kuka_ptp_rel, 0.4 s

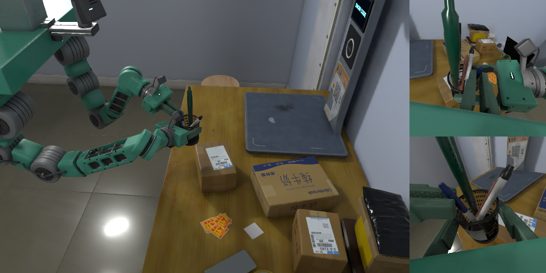R joints 3 -31 83 63 89 -92 150, 533 -60 238, 46 83 -31, 88 -48 0, 75. L joints -34 9 14 121 147 89 155, 511 -80 291, 83 -43 -36, -47 -88 -5, 9. Torso joints 130. Base. Camera 659 -985 963, -6 77 -64, 100 7 0

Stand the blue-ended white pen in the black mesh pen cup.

R: PTP_REL {A1 -0.01, A2 -0.05, A3 0.01, A4 0.04, A5 0.00, A6 0.00, A7 0.01}
R: GRIP(69.5)
L: PTP_REL {A1 -0.10, A2 -0.36, A3 -0.16, A4 0.02, A5 -0.11, A6 -0.42, A7 -0.10}
L: GRIP(22.1)
